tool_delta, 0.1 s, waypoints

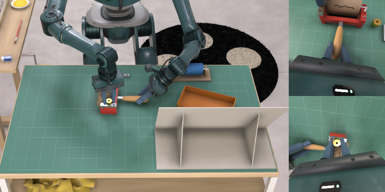R -115 1274 1312, 0 100 0, -94 0 -35, 23. L 3 1325 1374, -69 72 -12, 3 18 98, 25. Base. Camera 1344, 1 69 72, 100 -2 0

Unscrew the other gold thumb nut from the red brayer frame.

R500500498499500467477 L500500500499499500475 B500500500
